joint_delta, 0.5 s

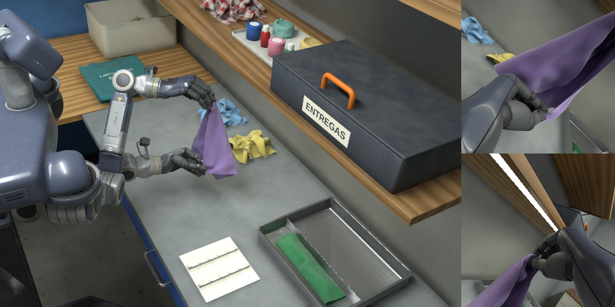R joints -62 57 8 79 -95 -90 44, 514 35 372, 63 -44 -64, 52 -37 77, 0, tips 18 52 123, 21 65 126, 4 57 125, -13 56 122, -27 57 109. L joints 48 -23 -64 112 -26 -19 89, 498 20 151, 69 -70 -17, -71 -70 0, 0, tips 15 -41 125, 23 -49 125, 5 -48 126, -13 -47 122, -28 -49 109. Torso joints 549. Base. Camera 13 -1054 1126, 37 69 -62, 89 -45 4

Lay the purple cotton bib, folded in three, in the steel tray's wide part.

R505481505544523525472501t500524487i499483494m501492496r500500500l500500500 L482521515509500486480501t504468483i496518492m500510495r500499500l501499500 B500500500
